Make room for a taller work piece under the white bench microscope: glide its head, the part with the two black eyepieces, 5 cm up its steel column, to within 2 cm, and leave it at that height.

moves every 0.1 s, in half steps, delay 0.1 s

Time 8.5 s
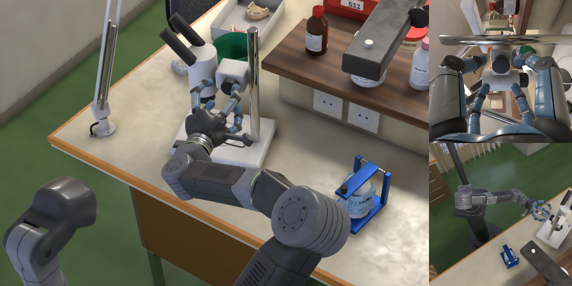C545 R486768558532500595433570523069t500458647i542500647m500543647r457500647e522731435

R513500538t500505500i494500500m500494500r506500500e523544525
R509500525t500505500i494500500m500494500r506500500e520536517
R506500514t500505500i494500500m500495500r505500500
Rt500505500i494500500m500494500r506500500
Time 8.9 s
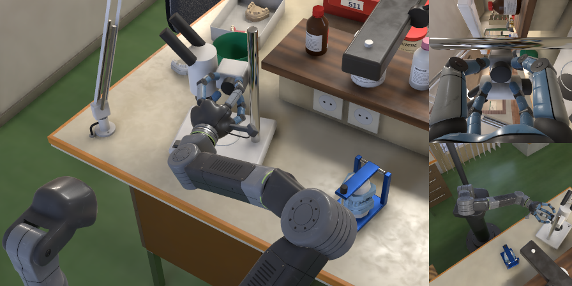C545 R488768564532500595433570523056t500464647i536500647m500536647r464500647e526739440

Rt500505500i494500500m500494500r506500500
Rt500505500i494500500m500494500r506500500
Rt500505500i494500500m500494500r506500500
Rt500505500i494500500m500494500r506500500
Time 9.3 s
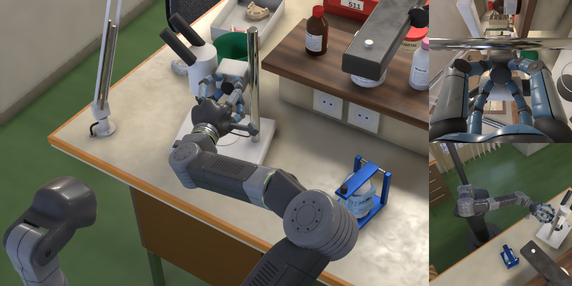C545 R488768564532500595433570523044t500470647i529500647m500530647r470500647e527740440

Rt500505500i499500499m500494500r506500500
Rt500499500m500494500r506500500
Rt500499500m500499500r506500500
Rt500510496i483500494m500486494r513500494
Rt500519492i472500488m500476487r523500487
Rt500520491i470500486m500473485r526500485
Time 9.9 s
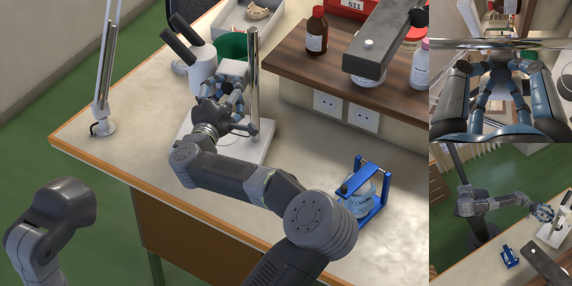C545 R488768564532500595433570523036t500472647i528500647m500525647r477500647e527740440

hold
R500494500t500519491i470499485m500473485r526499485e506506500
R499486499t500522489i467499482m500470482r530499482e510512499
R500474500t500524488i464499480m500467480r532499480e517518497
R499460499t500525487i462499478m500465478r533499479e513510493
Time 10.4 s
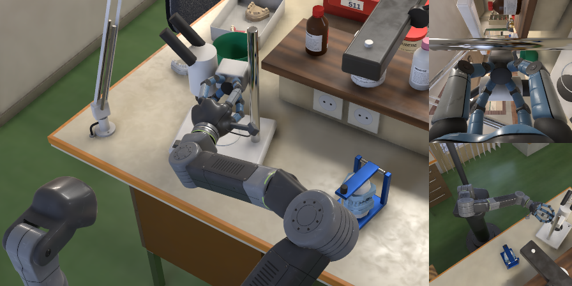C545 R488768564532500595433571523033t500475646i527501646m500524646r478501646e528741440

R499446499t500524487i462498477
R499432499i461497478
R499432499
R499430499
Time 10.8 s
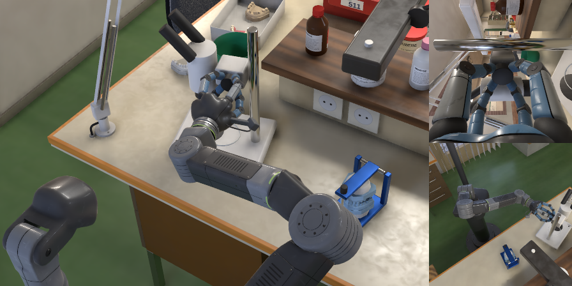C545 R489763564532501595432570522032t500477645i528503647m501526647r479503646e529742439

R499440499
R499450499
R499466499
hold
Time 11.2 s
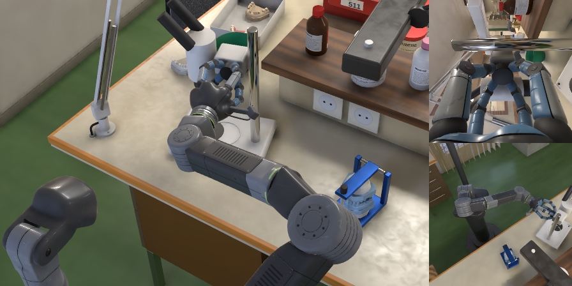C545 R489756564532501595432570522032t500478645i528504647m501526647r479503646e528739437

hold
hold
hold
hold
hold
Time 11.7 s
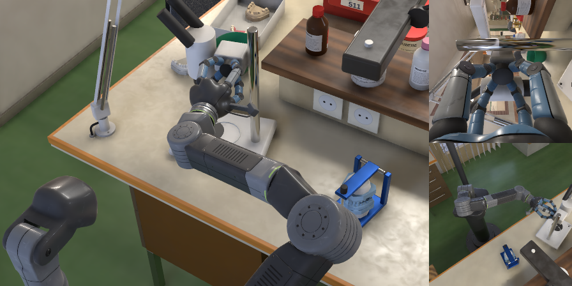C545 R489754564532501595432570522032t500478645i528504647m501526647r479503646e528739437

R499488499
R497488497
hold
R497488497
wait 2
R497498497t500511494i478498491m499480491r517498491
R497500497t500501500i499500500m500499500r501500500
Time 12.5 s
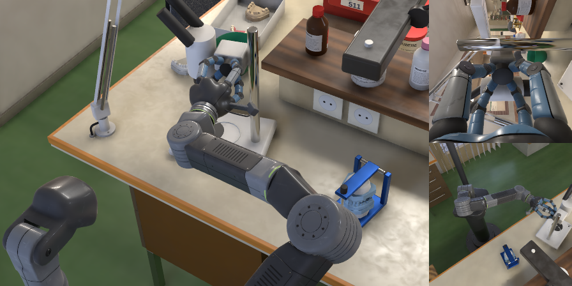C545 R489754564532501595432570522032t500478645i528504647m501526647r479503646e528739437

R496502499t500499500i501500500m500501500r499500500
R499506499t500498500r498500500
R499510499t500497500i499499499m499500499r497500500
R499510493t500497500i499499499m499501499r496500500
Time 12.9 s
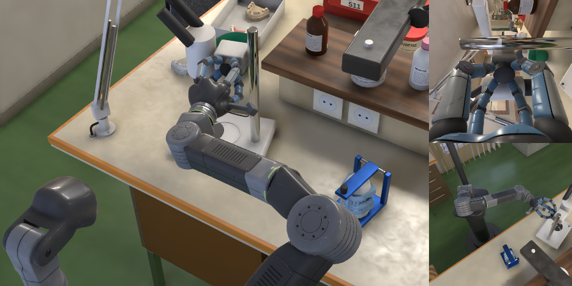C545 R488753564532499595433570523037t500476645i533504648m502529647r478503646e528739437

R494508480t500491501i505498499m499508500r488498501
R488506463t500486501i512497499m499513500r483498501
R480504438t500481501i516497499m499516500r480497501
R473502417t500485500i512498500m499514500r483498500
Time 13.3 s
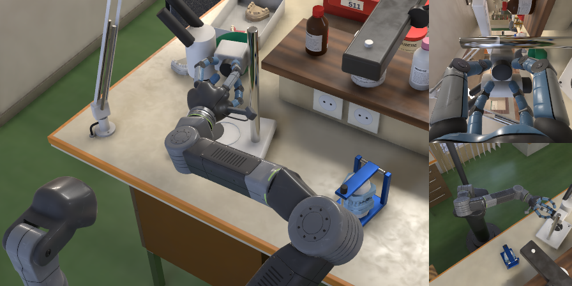C545 R487754561532500595433570523056t500465647i539502647m501537647r466502647e529738436

R470502408
R473502414t500496500
R480502438
hold
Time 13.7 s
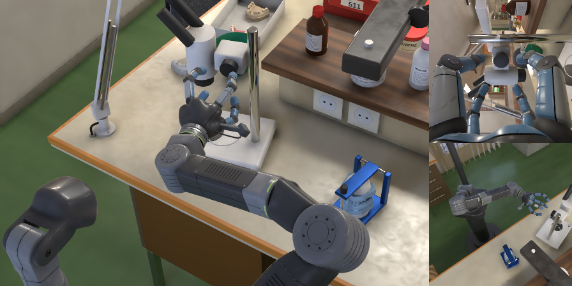C545 R483754548532500595433570523079t500453647i548501647m500548647r453500647e530736430

hold
hold
hold
hold
hold
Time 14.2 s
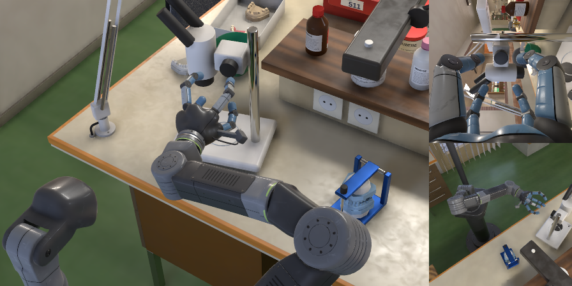C545 R482754545532500595433570523079t500452647i548501647m500548647r452500647e530735428

hold
R501502501
hold
hold
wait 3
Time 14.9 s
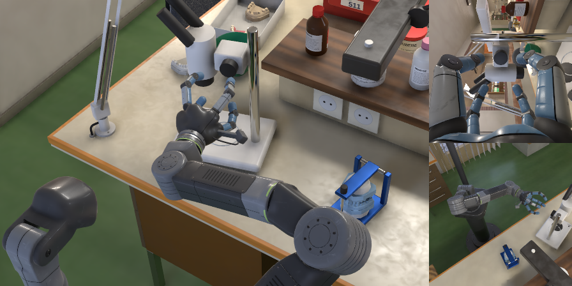C545 R482754545532500595433570523079t500452647i548501647m500548647r452500647e530735428

hold
hold
hold
hold
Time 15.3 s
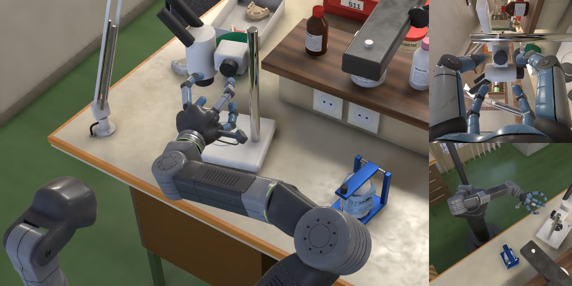C545 R482754545532500595433570523079t500452647i548501647m500548647r452500647e530735428

done
